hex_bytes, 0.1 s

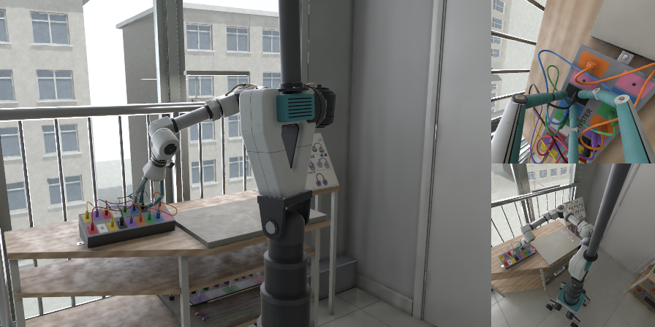R -398 433 1511, -42 84 34, 36 50 -79, 23, tips 0 -18 199, 15 9 200, -15 10 199. Base. Camera 533, 0 18 98, 100 1 0

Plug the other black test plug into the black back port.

7FF7F47E17DA84F7FCDC3800800800800800800800800800800800800
